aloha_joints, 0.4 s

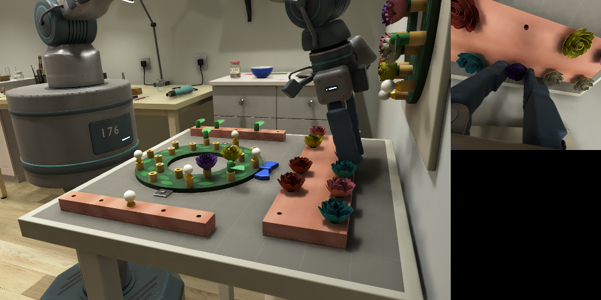R joints 6 66 52 12 50 -21, 823 -43 836, 23 14 -96, -15 98 11, 33. Torso joints 165. Camera 942 -617 1024, -52 80 -31, 84 53 -5
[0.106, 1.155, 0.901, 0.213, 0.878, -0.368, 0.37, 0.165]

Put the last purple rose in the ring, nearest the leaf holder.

[0.106, 1.154, 0.897, 0.212, 0.885, -0.366, 0.33, 0.165]
